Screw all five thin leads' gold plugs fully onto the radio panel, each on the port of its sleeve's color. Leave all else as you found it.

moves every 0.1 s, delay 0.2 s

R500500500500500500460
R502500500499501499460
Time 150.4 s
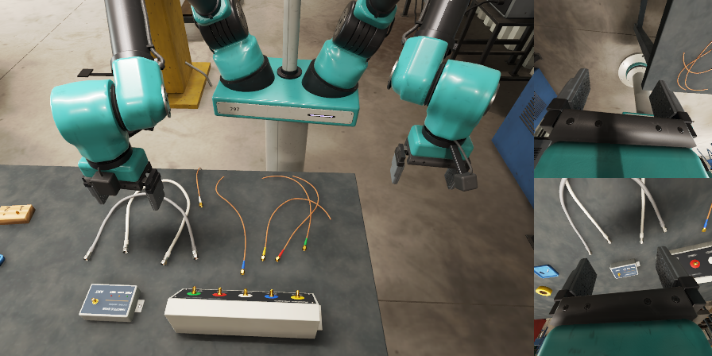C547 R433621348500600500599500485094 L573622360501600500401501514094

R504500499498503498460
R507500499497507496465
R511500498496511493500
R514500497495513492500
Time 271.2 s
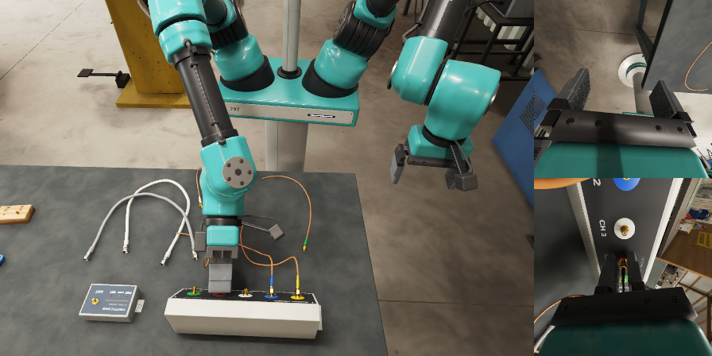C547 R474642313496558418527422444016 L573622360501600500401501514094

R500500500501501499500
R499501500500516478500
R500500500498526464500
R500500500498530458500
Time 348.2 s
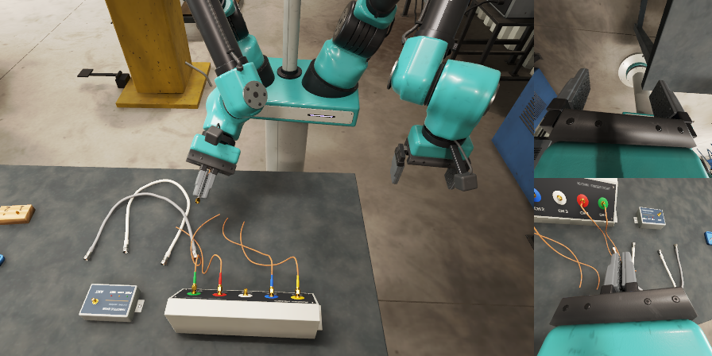C547 R463627354470552420409458507004 L573622360501600500401501514094

R517501471512510495500
R517503471513509493500
R517503471513506490500
R517503472512503488500
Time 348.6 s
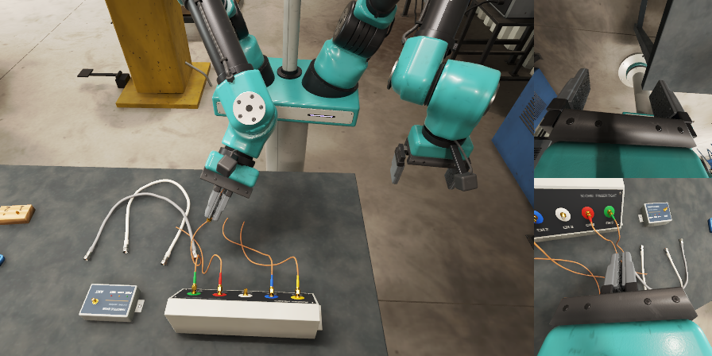C547 R471626340458567439410459517004 L573622360501600500401501514094

R517504473512501487500
R518505474511500485500
R516507475510499484500
R515509477509497485500
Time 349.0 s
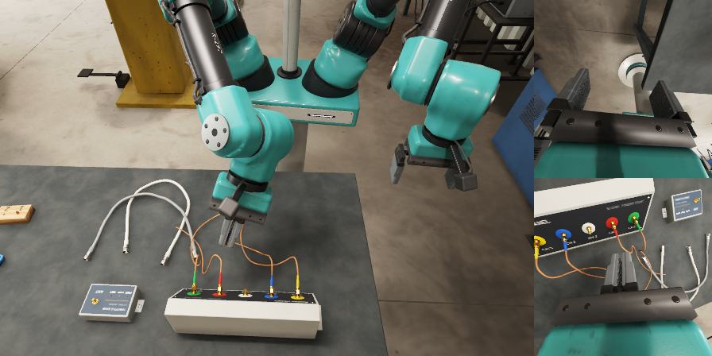C547 R479627328469584455405472514004 L573622360501600500401501514094

R512513482508496486500
R509515487507496487500
R504516491505497490500
R501513493504498494500
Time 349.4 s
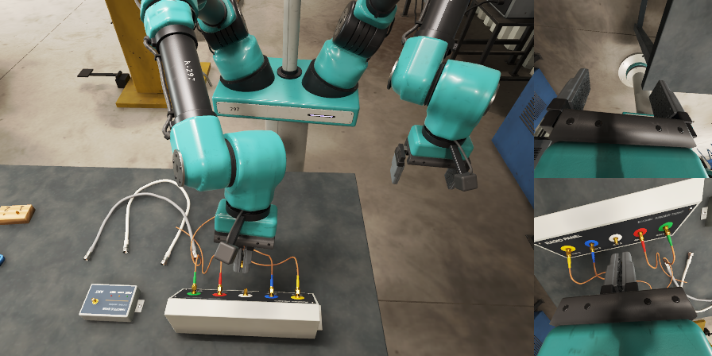C547 R486631318490594466401492508004 L573622360501600500401501514094

R499509496502499497500
R499505497
hold
hold
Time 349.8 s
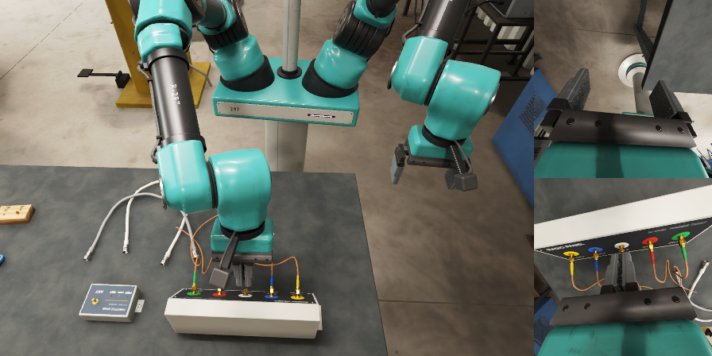C547 R486636316499596470400500505004 L573622360501600500401501514094

R500500500
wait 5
R500502498
R500503496
R500504495
R500503495
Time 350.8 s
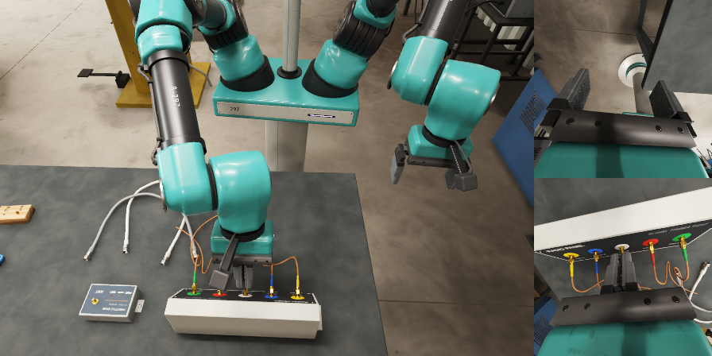C547 R486636315499595470400500505004 L573622360501600500401501514094

R500502496
R500501497
R500502498
R500502498
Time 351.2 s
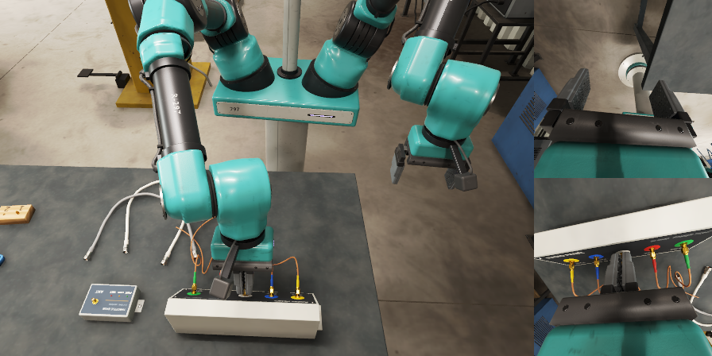C547 R486638313499595470400500505004 L573622360501600500401501514094

hold
R500501499
hold
hold
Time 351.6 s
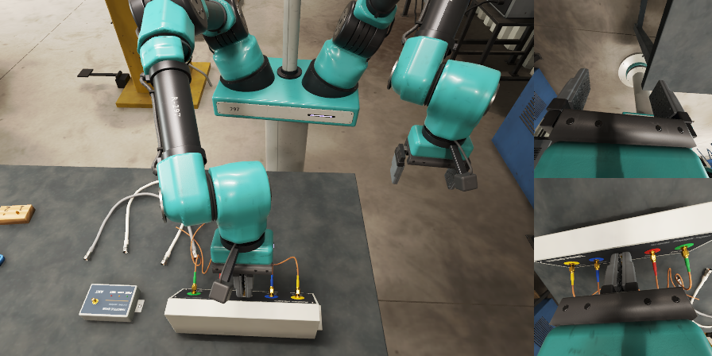C547 R486638312499595470400500505004 L573622360501600500401501514094

hold
R500501499
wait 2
R500501499500500500516
R500501500
hold
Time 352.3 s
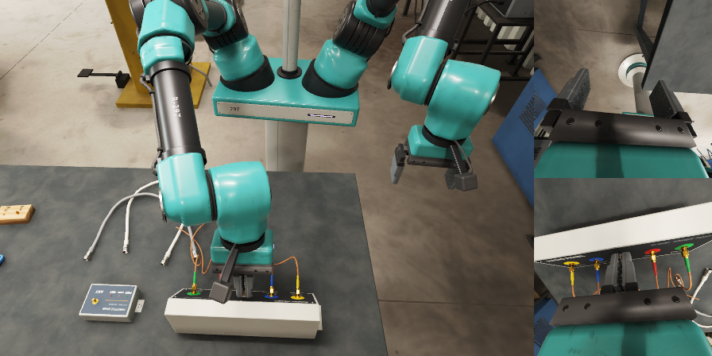C547 R486639312499596470400500505004 L573622360501600500401501514094

hold
hold
hold
R500500500499500500500
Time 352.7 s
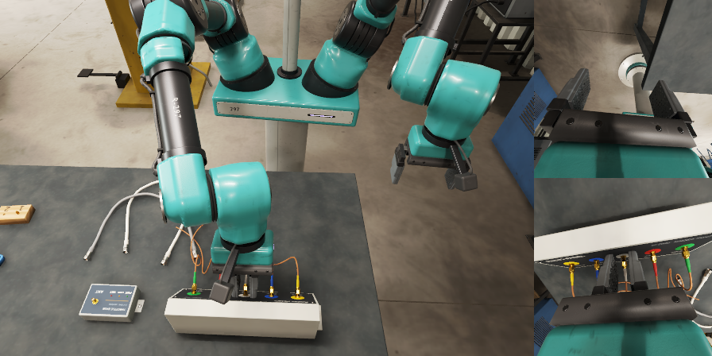C547 R486639312499596470400500505020 L573622360501600500401501514094

R499501500496500500500
R499502500492501501500
R499503500487501501500
R500503500484500501500
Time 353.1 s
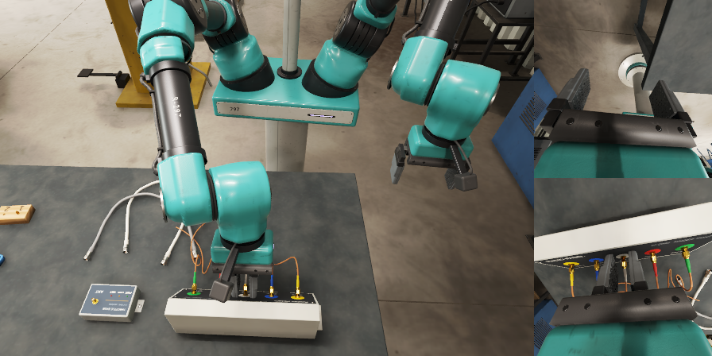C547 R486639312499595468400500505020 L573622360501600500401501514094

R500502501483500501500
R501503501484500501500
R500502501485499501500
R501503501486499501500
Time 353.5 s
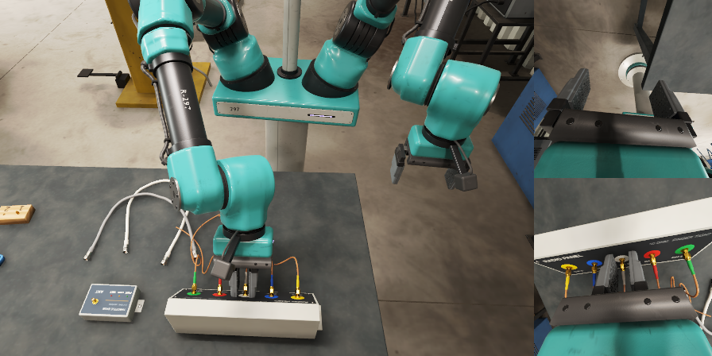C547 R486641312497585448400499506020 L573622360501600500401501514094

R501502501488500500500
R500502501490500500500
R499502501490500501500
R499502500491501501500
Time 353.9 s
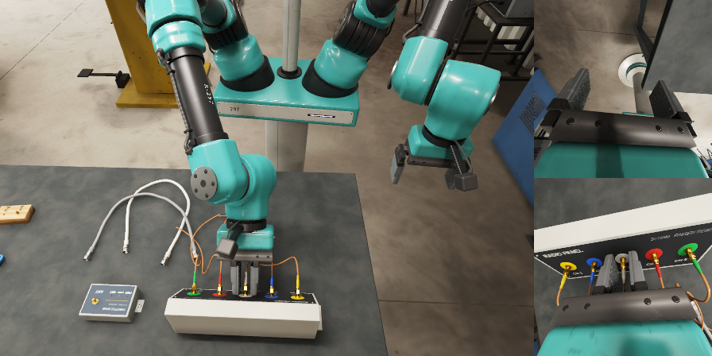C547 R486642313497572431400500505020 L573622360501600500401501514094

R500501499492501501500
R500500499493500501500
R501500499495500500500
R501500500497500500500
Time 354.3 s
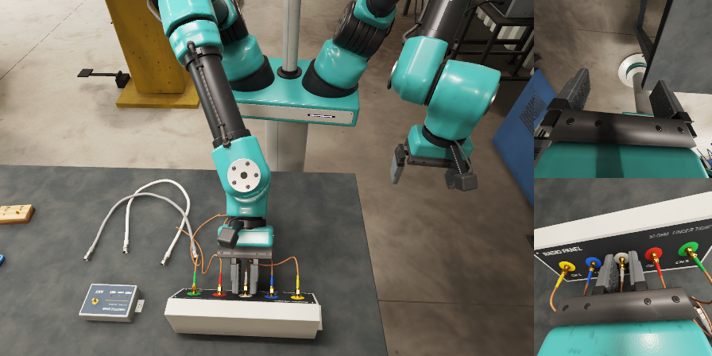C547 R486642313496562422400500505020 L573622360501600500401501514094

hold
R500500500
hold
hold
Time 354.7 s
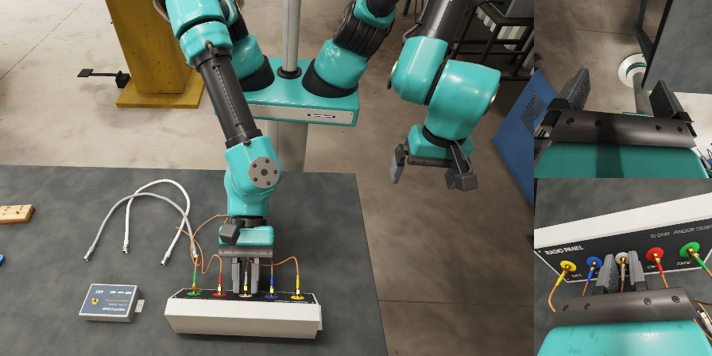C547 R486642313497558419400500504020 L573622360501600500401501514094

hold
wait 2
R499500499500496506495
R499500499500491514500
R500500499501485521500
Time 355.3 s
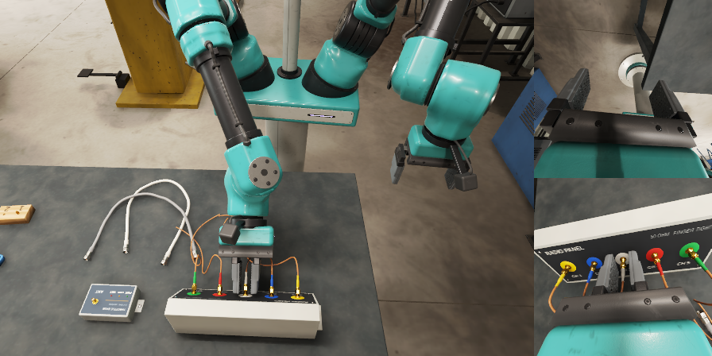C547 R486642312496558419400499504019 L573622360501600500401501514094

R500500500501480527500
R499500500501479529500
R500500500501481527485
R500500500501491513500
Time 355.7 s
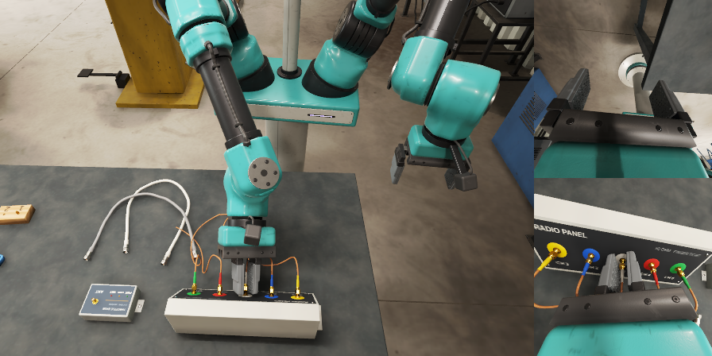C547 R486642312496558418409465479015 L573622360501600500401501514094

R500500500500502497500
R500500500499514481500
R500500500499522469500
R500500500498525464500
